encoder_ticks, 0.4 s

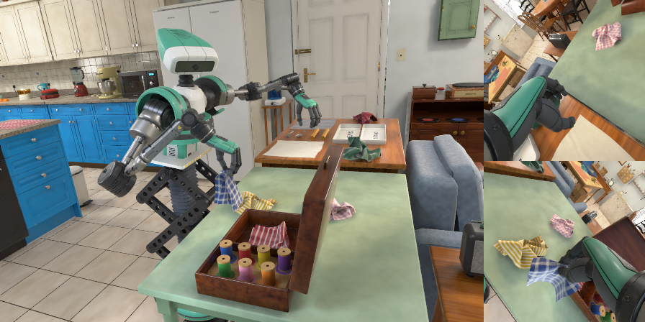R joints -10 50 39 140 73 -89 1, 367 -316 178, 0 0 -100, 92 39 0, 0, tips 15 39 125, 21 51 126, 4 51 125, -12 47 122, -28 49 110. L joints 80 70 -60 114 81 -68 13, 517 229 210, -1 0 -100, -87 49 1, 50, tips 15 -14 124, 21 -79 125, 4 -79 125, -13 -80 121, -27 -81 109. Torso joints 219. Base. Camera 812 -1269 564, -37 87 -32, 93 36 -9
1931,2621,2492,3645,2874,1033,2062,0,15,39,125,21,51,126,4,51,125,-12,47,122,-28,49,110,2962,2840,1360,3340,2970,1276,2201,50,15,-14,124,21,-79,125,4,-79,125,-13,-80,121,-27,-81,109,219,0,0,2048

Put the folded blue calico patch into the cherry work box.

1876,2542,2590,3600,2800,1016,2043,0,16,51,120,20,43,124,4,48,124,-12,47,122,-28,49,109,2962,2840,1360,3340,2969,1276,2202,51,15,-14,124,21,-80,125,4,-79,125,-13,-80,121,-27,-81,109,219,0,0,2048
